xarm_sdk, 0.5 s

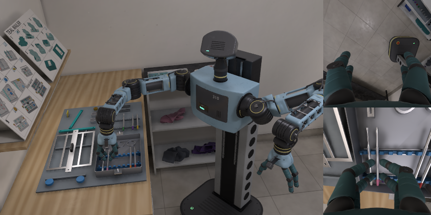R 600 -207 58, 10 -7 -99, -79 60 -12, 9, tips 19 -12 130, 19 13 131, -19 13 131, -19 -13 131. L 252 441 110, 0 0 -100, 0 -100 0, 112, tips 19 66 131, 19 -66 131, -19 -66 131, -19 66 131. Base. Camera 1131 837 980, -55 -66 -51, -74 67 -6
right.set_servo_cartesian([599.7, -207.4, 58.0, -173.0, 0.1, -127.5])
right.set_gripper_position(69)
right.move_thumb(18.6, -12.3, 130.3)
right.move_index(18.6, 13.0, 131.0)
right.move_middle(-18.6, 12.8, 131.0)
right.move_ring(-18.6, -13.1, 131.0)
left.set_servo_cartesian([252.5, 441.3, 110.4, 179.9, 0.1, 0.1])
left.set_gripper_position(850)
left.move_thumb(18.6, 66.1, 131.0)
left.move_index(18.6, -66.1, 131.0)
left.move_middle(-18.6, -66.1, 131.0)
left.move_ring(-18.6, 66.1, 131.0)
base.move(0.0, 0.0, 0.0)

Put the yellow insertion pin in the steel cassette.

right.set_servo_cartesian([497.2, -265.6, 90.8, -176.7, 0.0, -127.2])
right.set_gripper_position(105)
right.move_thumb(18.6, -15.3, 131.3)
right.move_index(18.6, 15.0, 131.0)
right.move_middle(-18.6, 14.8, 131.0)
right.move_ring(-18.6, -14.4, 131.1)
left.set_servo_cartesian([251.9, 441.1, 110.7, 179.9, 0.1, 0.1])
base.move(0.0, -0.3, 0.0)
